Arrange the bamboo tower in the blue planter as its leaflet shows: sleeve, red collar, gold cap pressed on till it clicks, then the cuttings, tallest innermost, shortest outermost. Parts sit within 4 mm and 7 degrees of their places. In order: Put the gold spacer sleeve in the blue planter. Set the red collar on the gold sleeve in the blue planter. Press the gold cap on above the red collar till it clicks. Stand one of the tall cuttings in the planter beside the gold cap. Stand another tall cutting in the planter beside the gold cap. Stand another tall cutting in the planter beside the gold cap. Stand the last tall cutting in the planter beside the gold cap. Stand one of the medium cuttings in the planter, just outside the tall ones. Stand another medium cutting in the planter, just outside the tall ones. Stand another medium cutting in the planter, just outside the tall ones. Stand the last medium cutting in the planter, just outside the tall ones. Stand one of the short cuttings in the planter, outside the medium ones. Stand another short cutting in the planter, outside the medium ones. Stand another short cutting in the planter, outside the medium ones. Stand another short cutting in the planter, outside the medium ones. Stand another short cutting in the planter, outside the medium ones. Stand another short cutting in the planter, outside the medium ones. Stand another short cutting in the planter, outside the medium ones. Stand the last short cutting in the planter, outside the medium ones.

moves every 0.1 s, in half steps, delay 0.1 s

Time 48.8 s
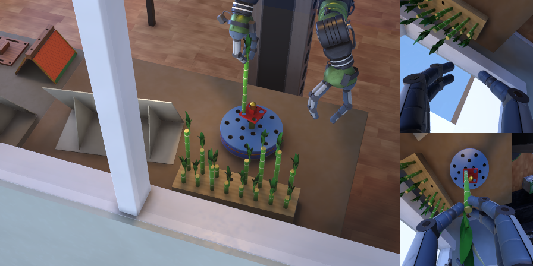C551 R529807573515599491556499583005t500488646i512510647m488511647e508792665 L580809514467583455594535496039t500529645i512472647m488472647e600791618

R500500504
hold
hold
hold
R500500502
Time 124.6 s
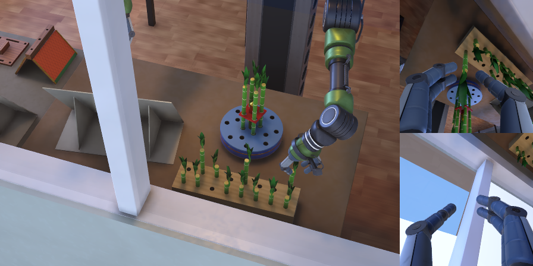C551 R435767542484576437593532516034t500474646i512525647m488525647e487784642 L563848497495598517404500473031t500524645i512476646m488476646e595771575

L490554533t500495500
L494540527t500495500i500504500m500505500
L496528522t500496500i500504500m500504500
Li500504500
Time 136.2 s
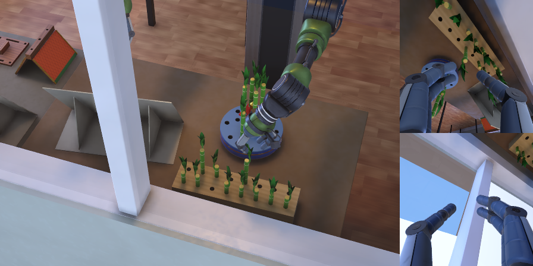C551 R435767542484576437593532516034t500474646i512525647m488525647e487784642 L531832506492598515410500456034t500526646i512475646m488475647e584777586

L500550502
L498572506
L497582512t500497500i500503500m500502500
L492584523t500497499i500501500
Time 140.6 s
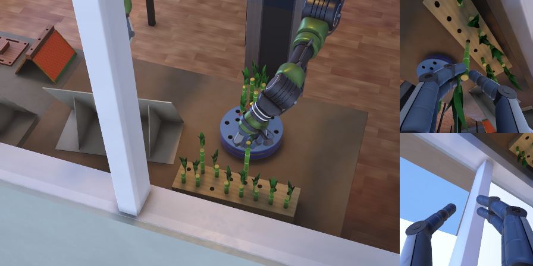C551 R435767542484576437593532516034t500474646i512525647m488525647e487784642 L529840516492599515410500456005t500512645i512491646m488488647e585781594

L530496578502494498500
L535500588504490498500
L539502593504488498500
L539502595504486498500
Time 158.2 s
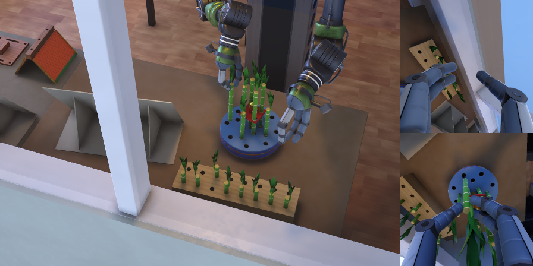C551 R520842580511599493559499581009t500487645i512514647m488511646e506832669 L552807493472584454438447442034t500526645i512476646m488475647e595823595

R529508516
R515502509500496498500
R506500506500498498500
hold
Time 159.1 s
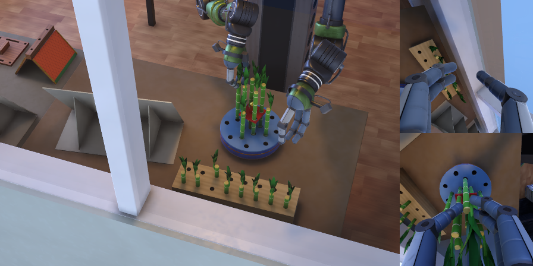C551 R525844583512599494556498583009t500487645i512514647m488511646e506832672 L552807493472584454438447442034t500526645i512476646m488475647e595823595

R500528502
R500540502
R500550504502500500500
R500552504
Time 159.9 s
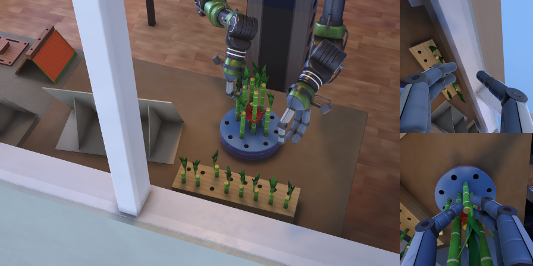C551 R525857583512599496556497583009t500487645i512514647m488511646e504832677 L552807493472584454438447442034t500526645i512476646m488475647e595823595

hold
hold
Rt500502500i500497499m500499500
Rt500501500i500499500
Rt500499500i500501500m500501500
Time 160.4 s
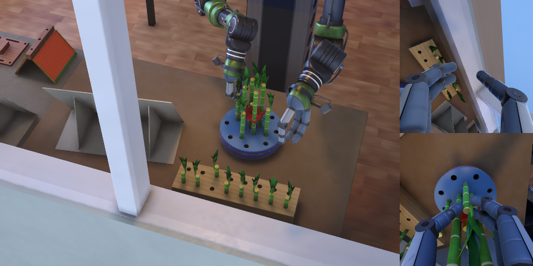C551 R525858583512599495556497583009t500487646i512514647m488511646e504832678 L552807493472584454438447442034t500526645i512476646m488475647e595823595

Rt500498500i500502500m500502500
Rt500496500i500504500m500504500
Rt500495500i500505500m500505500
Ri500503500m500505500
Ri500501499m500504500
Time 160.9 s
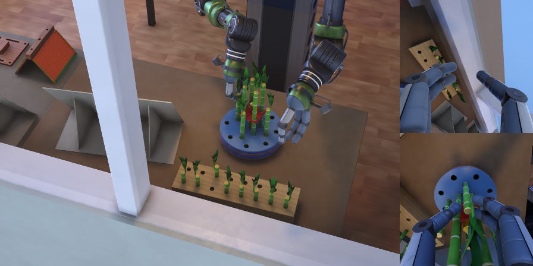C551 R525858583512599495556497583017t500482646i512518647m488515647e504832678 L552807493472584454438447442034t500526645i512476646m488475647e595823595

hold
hold
hold
hold
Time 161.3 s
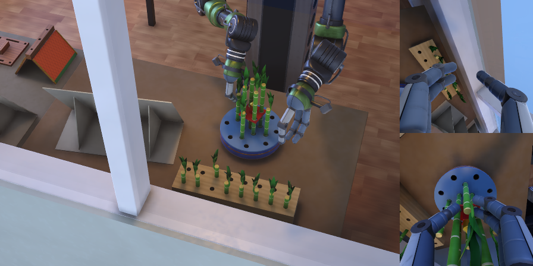C551 R525858583512599495556497583020t500481646i512518647m488518647e504832678 L552807493472584454438447442034t500526645i512476646m488475647e595823595

hold
R495486508t500499500i500501500m500502500
R487474513t500493500i500507500m500507500
R479458518m500507500
R475450518i500505500
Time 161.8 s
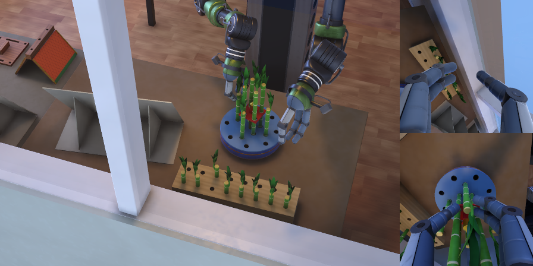C551 R524856584512599495556497583023t500479646i512520647m488520647e504832678 L552807493472584454438447442034t500526645i512476646m488475647e595823595

R475446518
R477446516
R479450514502500502500
R479456508504500504500
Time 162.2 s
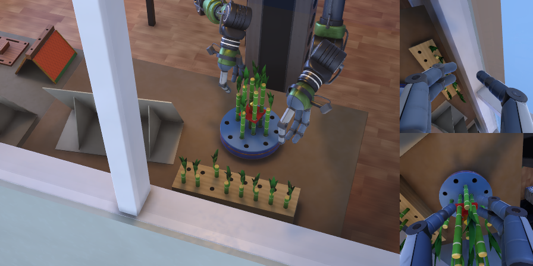C551 R520848587512599495556497583034t500474646i512525647m488525647e504832678 L552807493472584454438447442034t500526645i512476646m488475647e595823595

R470470502507500510500
R457486491511500513500
R439502468513502517500
R425512439513506517500
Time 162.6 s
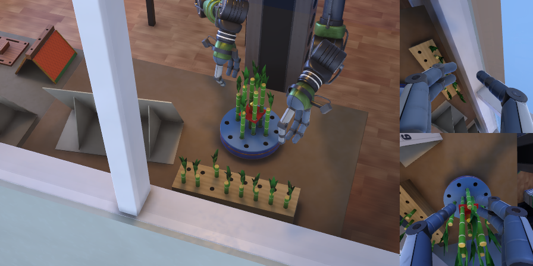C551 R515842587508600499556497583034t500474646i512525647m488525647e505832673 L552807493472584454438447442034t500526645i512476646m488475647e595823595

R421514408507508514500
R423512383501510508500
R426510369496512502500
R428510363492512497500
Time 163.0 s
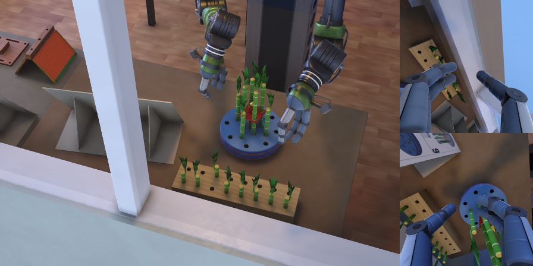C551 R502844573500600504560496580034t500474646i512525647m488525647e505830660 L552807493472584454438447442034t500526645i512476646m488475647e595823595

R426510363490510495500
R422510365487510493500
R420510370487510491500
R420508374485510489500
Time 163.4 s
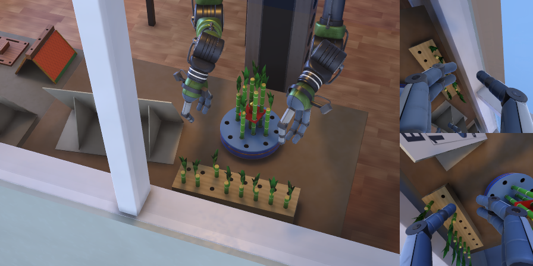C551 R489846549503600501565498576034t500474646i512525647m488525647e502825642 L552807493472584454438447442034t500526645i512476646m488475647e595823596

R427506387483508487500
R439502402483508487500
R455500431485506491500
R470498454487504493500
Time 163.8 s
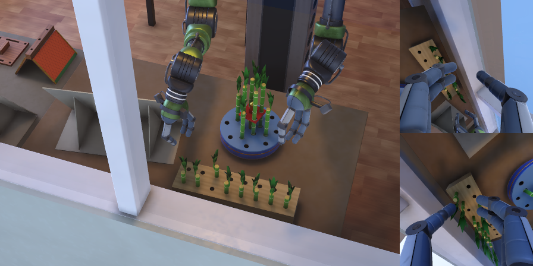C551 R476848529510599493568498573034t500474646i512525647m488525647e496817628 L552807493472584454438447442034t500526645i512476646m488475647e595823596

R486498477492502497500
hold
hold
hold
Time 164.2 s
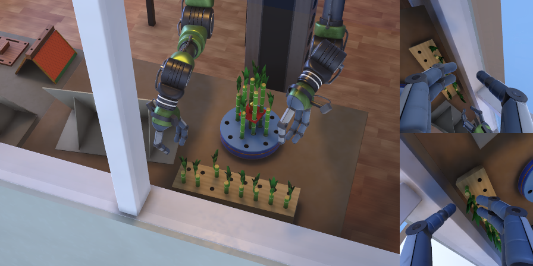C551 R473848522513599488570500572034t500474646i512525647m488525647e493814624 L552807493472584454438447442034t500526645i512476646m488475647e595823596

R500524502
R500552502
R504578500
R508584495t500501500
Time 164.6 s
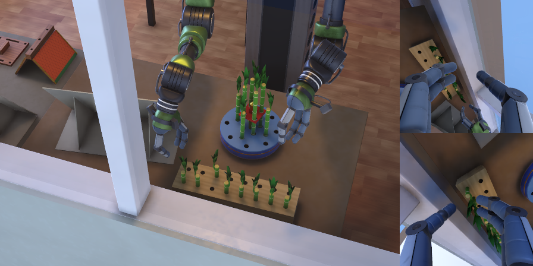C551 R473853522512599488570500572034t500474646i512525647m488525647e493814625 L552807493472584454438447442034t500526645i512476646m488475647e595823596

R515582489t500503499i500498499m500498499
R521578482t500504500i500497500m500497500
R525566480t500505500i500495500m500495500
R523554482t500505500
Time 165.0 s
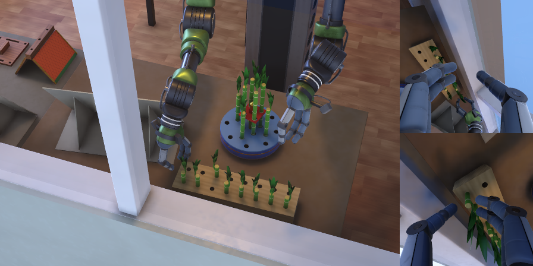C551 R475867520513599488570500572029t500477645i512523646m488523646e494815625 L552807493472584454438447442034t500526645i512476646m488475647e595823596

R519540487t500505500i500496500m500495500
R513526489t500504500i500495500m500495500
R508514495i500499500m500499500
Ri500498500m500498500
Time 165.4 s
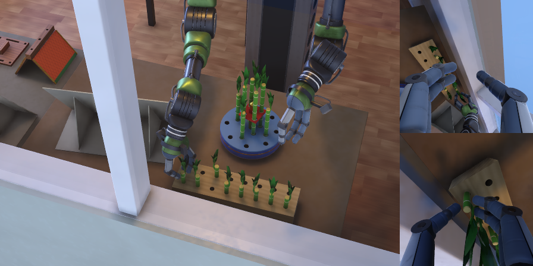C551 R478875517512599488570500572019t500482646i512518646m488518647e495813622 L552807493472584454438447442034t500526645i512476646m488475647e595823596

Rt500502500
hold
R500498502t500505500i500495500m500495500
Rt500505500
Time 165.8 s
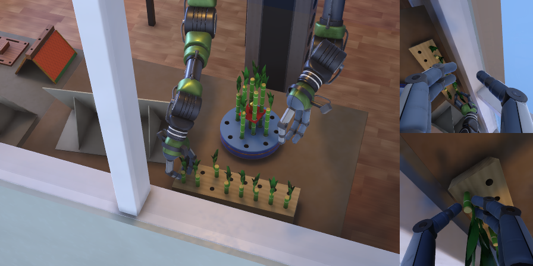C551 R479875517512598488570500572016t500484646i512517646m488517646e496812622 L552807493472584454438447442034t500526645i512476646m488475647e595823596

Rt500505500i500495500m500495500
Rt500505500i500495500m500495500
Rt500505500i500495500m500495500
Rt500500499i500500499m500495500
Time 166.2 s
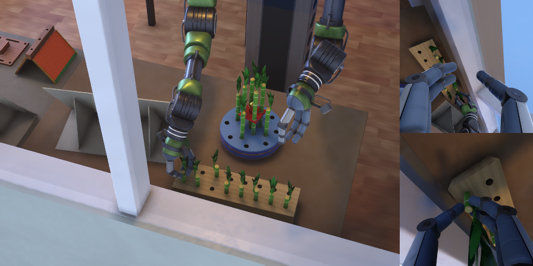C551 R479875516512598488570500572006t500489646i512512647m488511647e496812622 L552807493472584454438447442034t500526645i512476646m488475647e595823596

Rt500503498i500498499m500498499
Rm500499499
Rt500504499m500500499
hold
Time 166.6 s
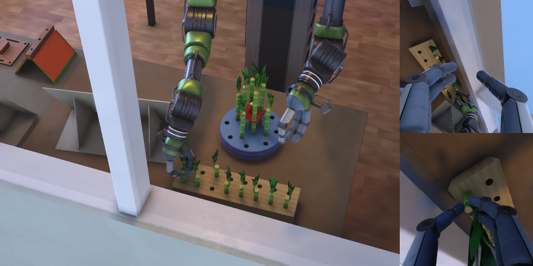C551 R479875517512598488570500572005t500489645i512512647m488511647e496812622 L552807493472584454438447442034t500526645i512476646m488475647e595823596

hold
R500492502
R500486500
R500468500
R500450500
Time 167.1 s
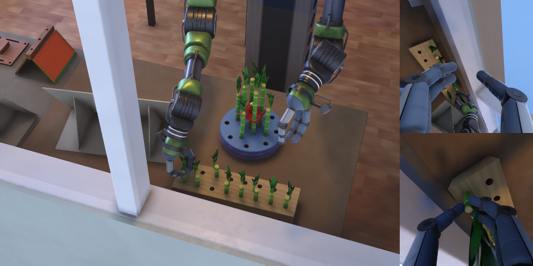C551 R479874516512598488570500572005t500490646i512512647m488511647e496812622 L552807493472584454438447442034t500526645i512476646m488475647e595823596

R500430500
R500422502
R500428502
R500442504
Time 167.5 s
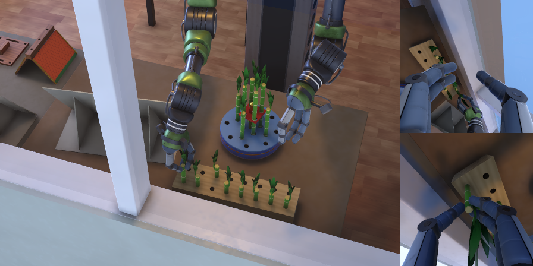C551 R479864516512598488570500572005t500490646i512512647m488511647e496812622 L552807493472584454438447442034t500526645i512476646m488475647e595823596

R498464502
R498482502
hold
hold
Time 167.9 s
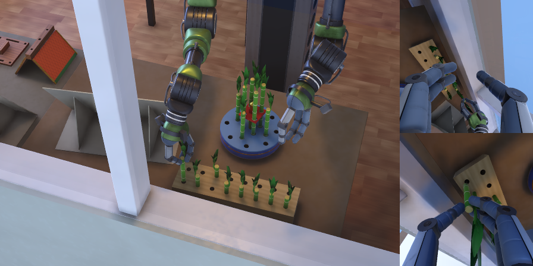C551 R479857516512598488570500572005t500490646i512512647m488511647e495812621 L552807493472584454438447442034t500526645i512476646m488475647e595823596

R503498510500498500500
R507496518500494500500
R520490533500486500500
R536486547502478500500
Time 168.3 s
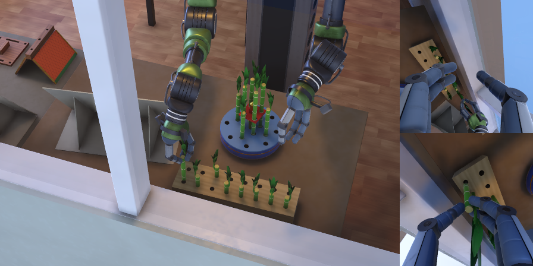C551 R479857517513598488568500573005t500490646i512512647m488511647e496812622 L552807493472584454438447442034t500526645i512476646m488475647e595823596

R555484564504470500500
R570488579506464502500
R581496590506460502500
R587504596508458501500
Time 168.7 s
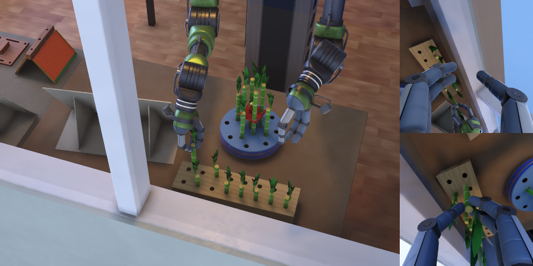C551 R489855528514599493554499584005t500490646i512512647m488511647e498818630 L552807493472584454438447442034t500526645i512476646m488475647e595823596

R586512600506458500500
R586516602506458500500
R582518602504458500500
R578516598502460500500
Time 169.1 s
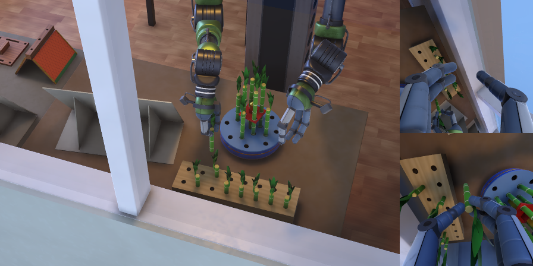C551 R504857545514599499532496595005t500490646i512512647m488511647e502825644 L552807493472584454438447442034t500526645i512476646m488475647e595823596

R569514585500464498500
R557512570500470498500
R542508549502478498500
R528506532502486500500
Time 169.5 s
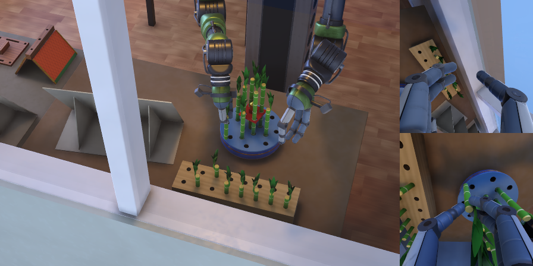C551 R515859559514599502512496599005t500490646i512512647m488511647e505830657 L552807493472584454438447442034t500526645i512476646m488475647e595823595

R515504517
hold
R502498504500500498500
hold
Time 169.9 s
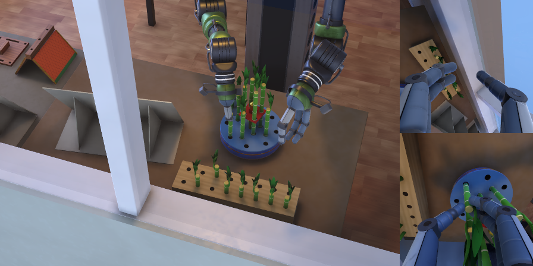C551 R518860562513599503507496600005t500490646i512512647m488511647e505830660 L552807493472584454438447442034t500526645i512476646m488475647e595823595

Rt500502499i500497499m500497499
R498500502
R500504502
R500512502
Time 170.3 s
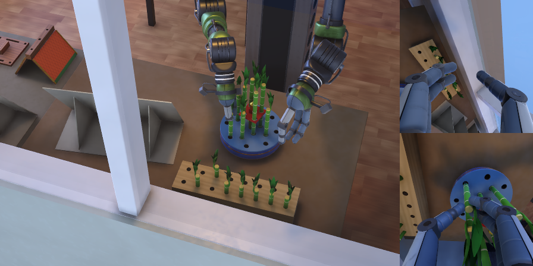C551 R518860562514599503507496600005t500490646i512512647m488511647e505830660 L552807493472584454438447442034t500526645i512476646m488475647e595823595

R502520502
R500528504
R500540504
R498550504
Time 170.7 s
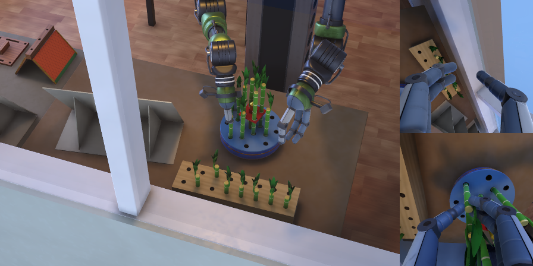C551 R518864562514599503507495600005t500490646i512512647m488511647e505831661 L552807493472584454438447442034t500526645i512476646m488475647e595823595

R500552502502500500500
R500546502
R500534502502500500500
R500522502
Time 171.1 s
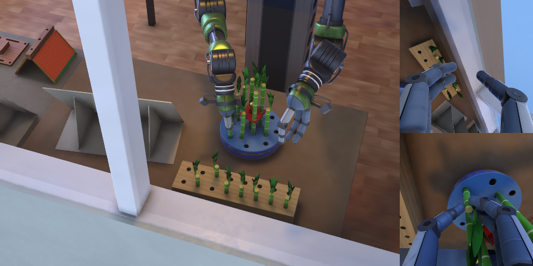C551 R518872562514599505507494600005t500490646i512512647m488511647e505831662 L552807493472584454438447442034t500526645i512476646m488475647e595823595

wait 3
Rt500501500i500499500m500499500
Rt500501500i500499500m500499500
Rt500498500i500502500m500502500
Rt500497500i500503500m500503500
Rt500496500i500504500m500505500
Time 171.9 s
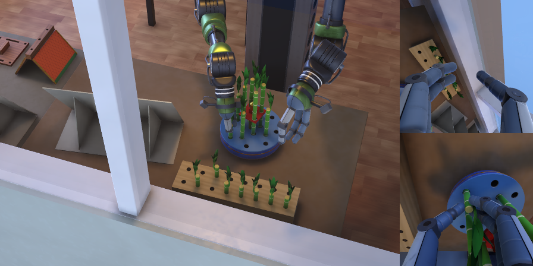C551 R518874562514599505507494600006t500489646i512513647m488511647e505831663 L552807493472584454438447442034t500526645i512476646m488475647e595823595

Rt500493500i500507500m500507500
Ri500504500m500505500
Ri500502500
hold
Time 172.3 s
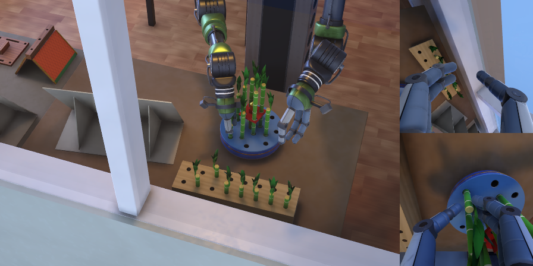C551 R518874562514599505507494600018t500483646i512518647m488517647e505831663 L552807493472584454438447442034t500526645i512476646m488475647e595823595

hold
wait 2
R494486502t500492500i500507500m500508500
R488470503t500489500i500510500m500510500
R484454503
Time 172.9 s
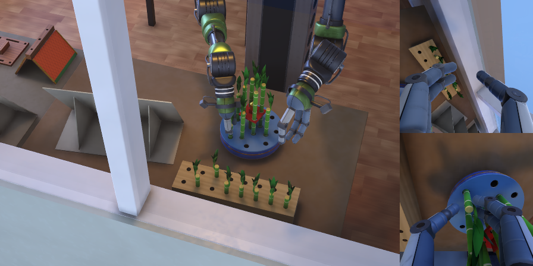C551 R518873562514599505507494600026t500478646i512521647m488521647e505831663 L552807493472584454438447442034t500526645i512476646m488475647e595823595

R482444503
R484442503
R484442503t500501500i500499500m500499500
R488452505502500500500t500503499i500497499m500497499
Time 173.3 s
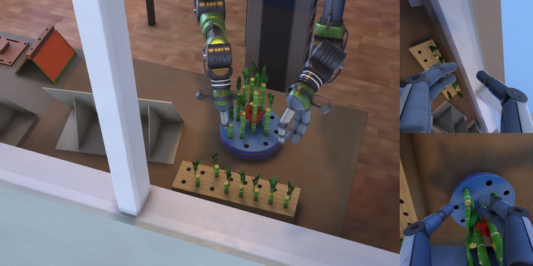C551 R515864563514599505507494600041t500470646i512528647m488528647e504831661 L552807493472584454438447442034t500526645i512476646m488475647e595823595

R488464505t500503500i500497500m500497500
R488480507504502502500t500502499i500498499
R484492505504504504500t500501500i500499500
R480502501506506504500t500501500
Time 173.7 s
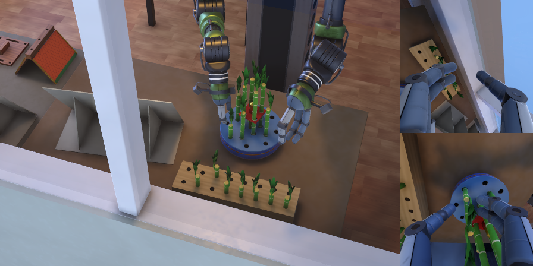C551 R513859563514599506508493599035t500473645i512525646m488525647e504830659 L552807493472584454438447442034t500526645i512476646m488475647e595823595

R476506496506506506500
R469500484506506506500
R462490471505508508500
R450474444501514508500
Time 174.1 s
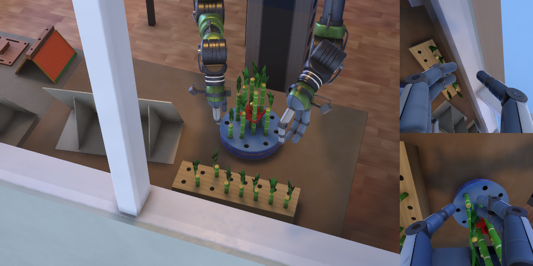C551 R509859562511599509512489599034t500474645i512525646m488525647e504830657 L552807493472584454438447442034t500526645i512476646m488475647e595823595

R438464418498520506500
R426460393494524504500
R421466380492528501500
R422472371488528497500
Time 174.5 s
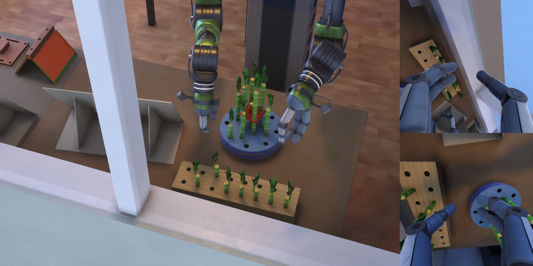C551 R498854547509599507524491597034t500474645i512525646m488525647e502826644 L552807493472584454438447442034t500526645i512476646m488475647e595823595

R428476371485528493500
R439478382483522491500
R452478399483516491500
R466482426488510495500
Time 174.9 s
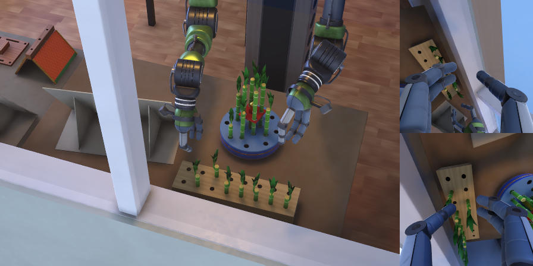C551 R486850525514599499538496593034t500474645i512525646m488525647e497816627 L552807493472584454438447442034t500526645i512476646m488475647e595823596

R480486451490506497500
R490492477
hold
hold
